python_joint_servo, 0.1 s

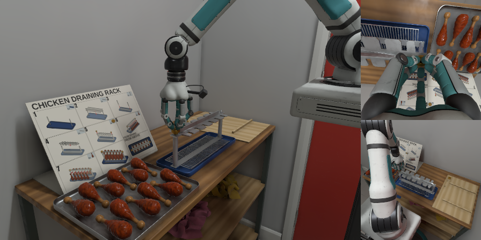R joints -35 35 102 0 43 -8, 499 312 955, 0 0 -100, 72 69 0, 17, tips 0 -17 147, 15 -5 146, 10 13 147, -9 13 146, -16 -5 147. Torso joints 745. Base. Camera -10 964 1234, 57 -76 -30, -80 -60 2
arm.servo_j([-0.616, 0.610, 1.789, -0.001, 0.743, -0.144])
arm.gripper.move(0.017)
arm.move_thumb(0.000, -0.017, 0.147)
arm.move_index(0.015, -0.005, 0.146)
arm.move_middle(0.010, 0.013, 0.147)
arm.move_ring(-0.009, 0.013, 0.146)
arm.move_little(-0.016, -0.005, 0.147)
torso.move(0.745)
base.move(0.000, 0.000, 0.000)

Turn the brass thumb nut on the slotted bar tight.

arm.servo_j([-0.616, 0.611, 1.787, -0.003, 0.744, -0.518])
arm.move_thumb(0.000, -0.016, 0.146)
arm.move_index(0.016, -0.005, 0.147)
arm.move_little(-0.016, -0.005, 0.146)
